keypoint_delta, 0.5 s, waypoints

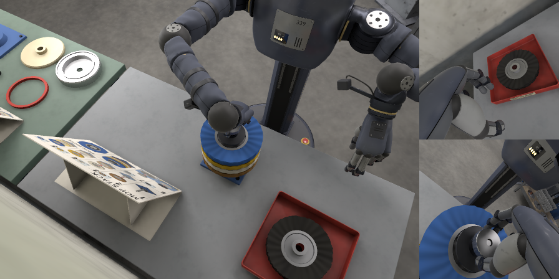R 47 782 512, 0 100 0, 43 0 90, 43, tips 14 17 124, 24 75 125, 6 76 125, -10 43 56, -22 42 51. L 358 723 370, 0 100 0, 28 0 96, 57, tips 15 -11 124, 24 -82 125, 6 -83 126, -10 -40 66, -21 -40 59. Base. Camera 994, -2 86 51, 100 3 0

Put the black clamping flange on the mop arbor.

R500500501479500553522501445t503535490i498483496m500482494r500499500l500500500 L500499501t500501500i500500500m500499500r500500500l500500500 B500500500
